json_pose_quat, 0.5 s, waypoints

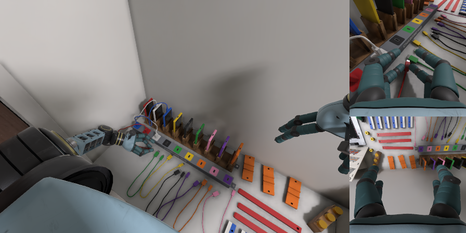R 453 -109 427, 0 0 -100, 0 100 0, 112, tips 19 -66 131, 19 66 131, -19 66 131, -19 -66 131. L 372 371 45, 48 -75 -46, -84 -55 1, 29, tips 19 23 131, 19 -22 131, -19 -13 131, -19 10 130. Base. Camera 116 45 772, 52 36 -78, 57 -82 0
{"right": {"position": [0.453, -0.109, 0.427], "rotation": [0.001, 0.000, -1.000, 0.001], "gripper": 0.112, "thumb": [0.019, -0.066, 0.131], "index": [0.019, 0.066, 0.131], "middle": [-0.019, 0.066, 0.131], "ring": [-0.019, -0.066, 0.131]}, "left": {"position": [0.372, 0.371, 0.045], "rotation": [0.253, 0.753, -0.403, 0.454], "gripper": 0.029, "thumb": [0.019, 0.023, 0.131], "index": [0.019, -0.022, 0.131], "middle": [-0.019, -0.013, 0.131], "ring": [-0.019, 0.010, 0.130]}, "base": [0.000, 0.000, 0.000]}

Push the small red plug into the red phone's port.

{"right": {"rotation": [0.000, 0.000, -1.000, 0.001]}, "left": {"position": [0.360, 0.377, 0.116], "rotation": [0.243, 0.768, -0.490, 0.333], "middle": [-0.019, -0.001, 0.126], "ring": [-0.019, -0.003, 0.124]}}
